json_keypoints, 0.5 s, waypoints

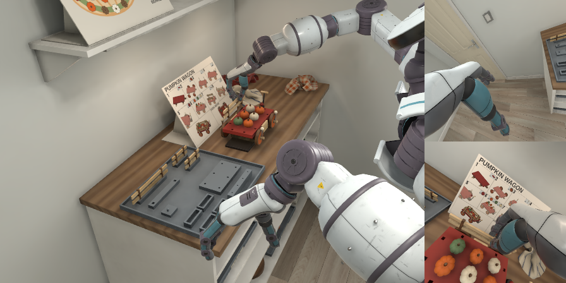R 805 -300 174, 0 0 -100, 100 2 0, 1, tips 22 47 153, 34 68 155, 10 69 154. L 378 538 269, 1 0 -100, -83 -56 -1, 119, tips 21 14 152, 30 -130 154, 6 -130 154. Base. Camera 119 1052 897, 44 -72 -53, -87 -49 -6
{"right": {"points": [804.7, -300.6, 294.1, 794.9, -300.7, 174.1, 815.5, -300.3, 174.2], "thumb": [21.6, 47.4, 152.7], "index": [34.3, 68.2, 154.5], "middle": [9.8, 68.6, 154.1]}, "left": {"points": [377.2, 537.8, 389.0, 320.7, 498.7, 268.6, 435.8, 576.7, 269.5], "thumb": [21.5, 13.7, 151.9], "index": [29.9, -129.6, 153.6], "middle": [5.8, -130.1, 154.5]}, "base": [0.0, 0.0, 0.000]}

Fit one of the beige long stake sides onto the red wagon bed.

{"right": {"points": [803.6, -317.0, 267.3, 794.0, -317.3, 147.2, 814.0, -316.9, 147.3], "thumb": [23.5, 64.3, 146.7], "index": [32.3, 59.7, 151.4], "middle": [8.8, 60.7, 150.2]}, "left": {"points": [377.8, 538.3, 388.8, 321.1, 499.3, 268.4, 436.2, 577.4, 269.2]}, "base": [0.0, 0.1, 0.000]}
